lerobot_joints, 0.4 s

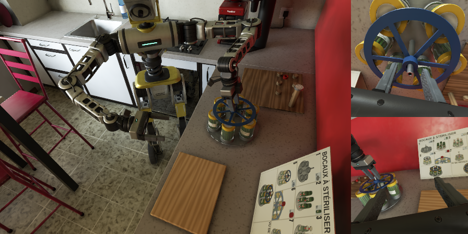R joints 79 35 -91 79 -5 29 -96, 573 9 1110, 27 96 -11, 96 -27 0, 95. L joints 103 65 -104 110 80 -88 -84, 447 339 1038, 16 20 -97, -78 63 0, 46. Torso joints 474. Base. Camera 1111 43 1725, -69 2 -73, 14 99 -10
{"right_j1.pos": 78.9, "right_j2.pos": 34.9, "right_j3.pos": -90.6, "right_j4.pos": 79.1, "right_j5.pos": -5.5, "right_j6.pos": 29.3, "right_j7.pos": -95.9, "right_grip.pos": 86, "left_j1.pos": 103.2, "left_j2.pos": 64.6, "left_j3.pos": -104.0, "left_j4.pos": 109.7, "left_j5.pos": 79.5, "left_j6.pos": -87.7, "left_j7.pos": -83.8, "left_grip.pos": 42, "t1.pos": 474.3, "forward.pos": 0.0, "left.pos": 0.0, "turn_left.pos": 0.0}

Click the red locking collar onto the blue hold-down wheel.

{"right_j1.pos": 79.0, "right_j2.pos": 34.9, "right_j3.pos": -90.6, "right_j4.pos": 79.1, "right_j5.pos": -5.5, "right_j6.pos": 29.2, "right_j7.pos": -95.9, "right_grip.pos": 86, "left_j1.pos": 106.6, "left_j2.pos": 74.8, "left_j3.pos": -100.4, "left_j4.pos": 111.9, "left_j5.pos": 82.9, "left_j6.pos": -93.0, "left_j7.pos": -74.9, "left_grip.pos": 39, "t1.pos": 474.2, "forward.pos": 0.0, "left.pos": 0.0, "turn_left.pos": 0.0}
